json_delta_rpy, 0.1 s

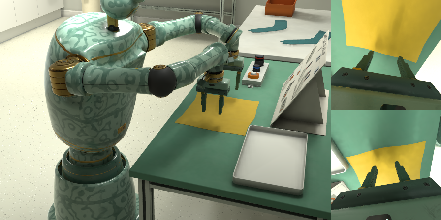R 495 93 63, 0 1 -100, -99 -12 0, 50. L 467 335 61, -1 -1 -100, -99 -15 1, 68. Base. Camera 981 -1229 756, -41 80 -44, 89 45 0

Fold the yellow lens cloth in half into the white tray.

{"left": {"position": {"x": -0.4, "y": -1.6, "z": -0.8}, "rotation": {"roll": -0.1, "pitch": 0.1, "yaw": -0.5}}}
